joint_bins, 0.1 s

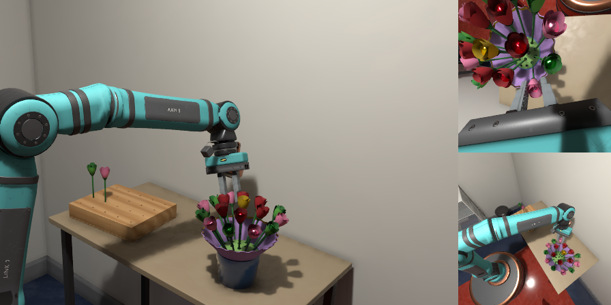R joints 24 6 95 -23 86 -23, 606 -337 192, -26 -30 -92, -7 95 -29, 25. Base. Camera -539 -761 735, 88 34 -32, 38 -93 6

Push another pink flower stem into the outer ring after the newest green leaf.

128 128 128 128 128 128 90 128 128 128
